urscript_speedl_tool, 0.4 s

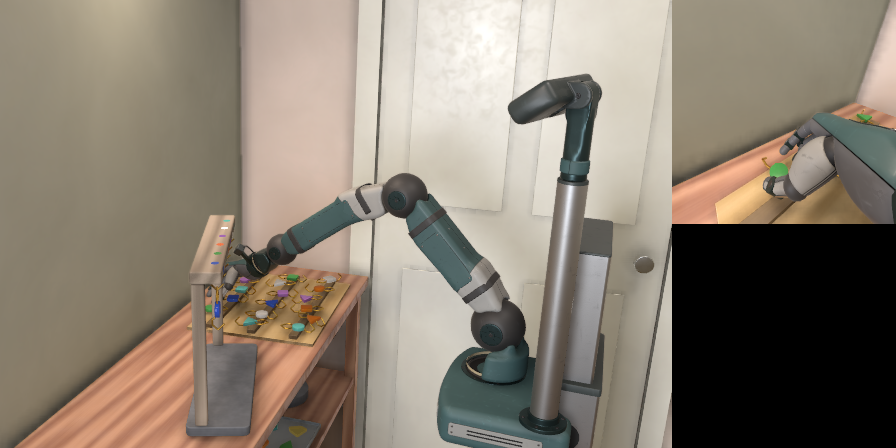R -290 742 1748, -60 76 -25, -37 2 93, 24, tips 15 20 124, 15 74 126, 6 43 74. Base. Camera 798, 1 30 96, 100 -3 0

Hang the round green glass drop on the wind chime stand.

speedl(in_tool([-0.016, 0.012, 0.026, 0.00, 0.00, 0.00]), a=5)
rq_move(191)
set_thumb([0.000, 0.000, 0.000])
set_index([0.000, 0.000, 0.000])
set_middle([0.000, 0.000, 0.000])
set_base([0.000, 0.000, 0.000])
